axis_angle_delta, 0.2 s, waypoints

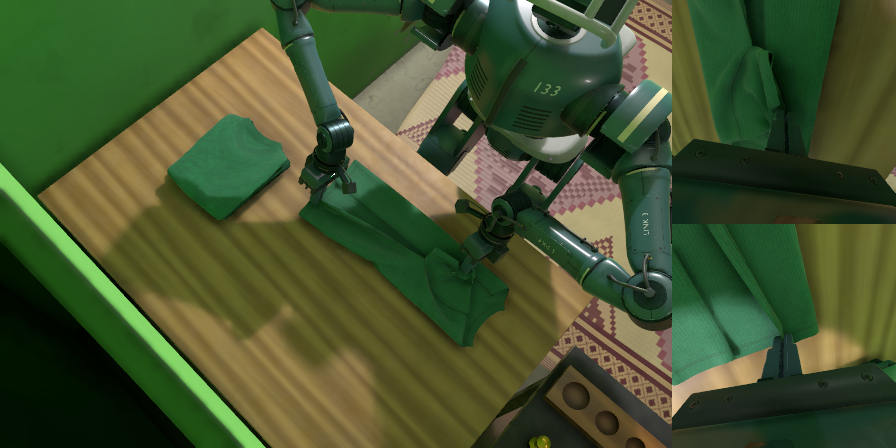R 430 -216 25, 26 0 -97, 97 0 26, 2. L 319 145 35, 30 0 -95, -94 18 -30, 2. Base. Camera 888 238 1304, -31 -27 -91, -69 72 3

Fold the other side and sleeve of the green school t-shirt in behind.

right position: 0.2 0.0 0.4; rotation: -0.14 0.99 0.00 0.7; gripper: 0.0
left position: 0.5 -0.1 1.6; rotation: 0.16 0.90 0.41 1.2; gripper: 0.0
